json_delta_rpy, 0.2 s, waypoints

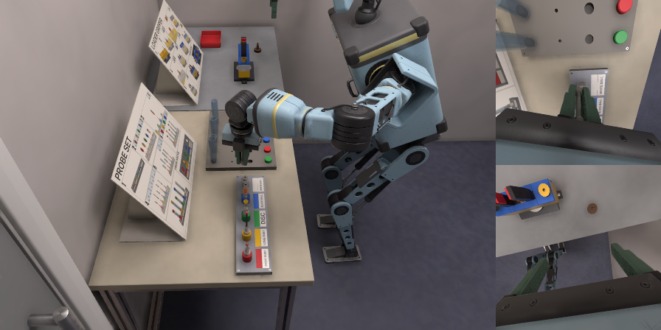R 380 -441 218, 0 0 -100, 0 -100 0, 110. L 520 361 85, 0 -1 -100, -96 27 0, 11. Base. Camera 516 1237 935, -1 -71 -70, -100 2 0

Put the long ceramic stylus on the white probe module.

{"right": {"position": {"x": 0.1, "y": 0.1, "z": -0.6}, "rotation": {"roll": 0.0, "pitch": 0.1, "yaw": 0.0}}, "left": {"position": {"x": -3.2, "y": 13.3, "z": -1.8}, "rotation": {"roll": 0.1, "pitch": 0.2, "yaw": 25.0}, "grip": 0.00}, "base": {"forward": 0.0, "left": 0.1, "turn_left": 0.0}}
